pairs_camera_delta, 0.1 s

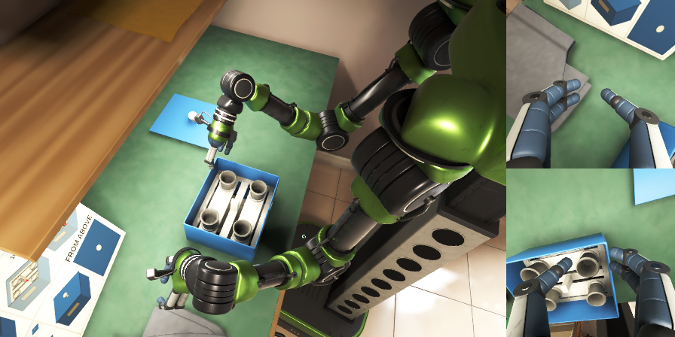R -105 -35 975, -15 59 79, 43 -68 59, 54, tips 0 -36 146, 12 35 146, -12 35 147. L -202 280 755, -54 57 62, -21 -80 56, 30, tips 0 24 145, 12 -23 147, -12 -23 146. Base. Camera 934, 9 -57 -81

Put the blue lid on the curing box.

R: position x=-23 y=-37 z=+41 rotation rx=+1.2 ry=+5.4 rz=+9.8 grip=+1 thumb thumb_x=+0 thumb_y=+0 thumb_z=+0 index index_x=+0 index_y=+0 index_z=+0 middle middle_x=+0 middle_y=+0 middle_z=+0 | L: position x=+0 y=+0 z=+0 rotation rx=-0.1 ry=+0.0 rz=+0.0 grip=-1 thumb thumb_x=+0 thumb_y=+0 thumb_z=+0 index index_x=+0 index_y=+0 index_z=+0 middle middle_x=+0 middle_y=+1 middle_z=+0 | base forward=+0 left=+0 turn_left=+0.0
